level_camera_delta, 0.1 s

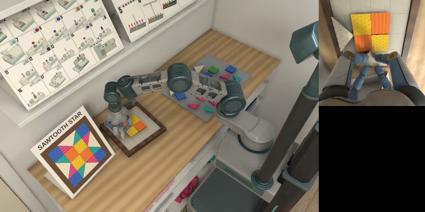R -202 1160 848, 1 100 0, -10 0 -99, 31, tips 0 -25 158, 24 0 158, 0 24 158, -24 0 157. Base. Camera 1229, 0 76 65, 100 1 0

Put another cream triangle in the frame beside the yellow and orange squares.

R491501490500497501485t500504498i492500497m500493497r504500498 B500500500
